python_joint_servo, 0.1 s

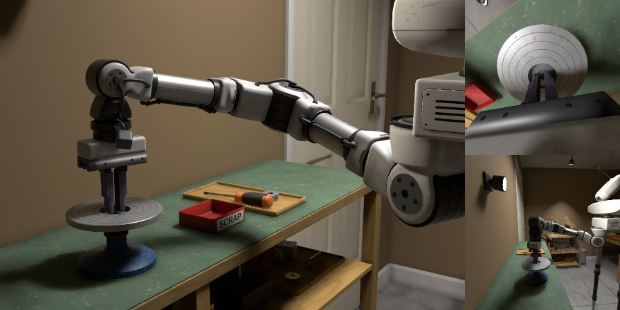R joints 23 103 -79 91 -76 100 -96, 726 215 112, 1 1 -100, 24 97 1, 10. Torso joints 572. Base. Camera -30 855 405, 60 -78 -21, -79 -61 -1
arm.servo_j([0.410, 1.805, -1.381, 1.592, -1.332, 1.744, -1.678])
arm.gripper.move(0.010)
torso.move(0.572)
base.move(0.000, 0.000, 0.000)

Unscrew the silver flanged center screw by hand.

arm.servo_j([0.407, 1.786, -1.361, 1.589, -1.347, 1.763, -2.209])
arm.gripper.move(0.007)
